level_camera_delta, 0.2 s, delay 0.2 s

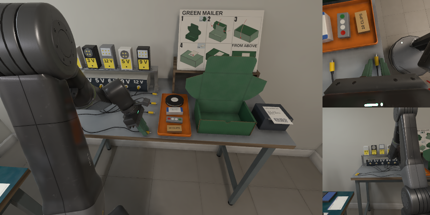R -72 520 482, 42 91 -6, -14 0 -99, 21. Base. Head -47 39. Camera 536, 0 63 78, 100 0 0

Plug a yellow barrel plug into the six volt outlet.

R498494504500496500479 B500500500
